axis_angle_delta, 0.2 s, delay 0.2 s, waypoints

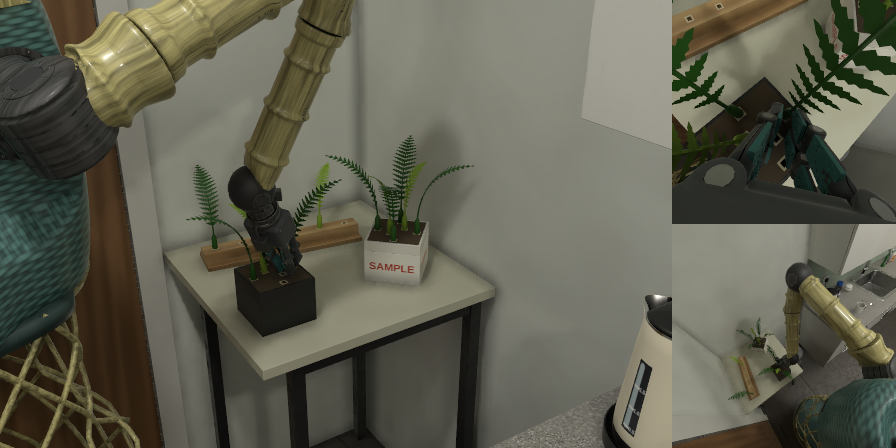R 568 -130 128, 46 12 -88, 21 -98 -2, 15. Base. Camera -433 -1130 893, 68 59 -44, 64 -76 -3

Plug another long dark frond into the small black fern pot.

position: -0.2 -0.1 0.4; rotation: -0.80 -0.60 -0.04 0.1; gripper: 1.8
base: 0.0 0.0 0.0
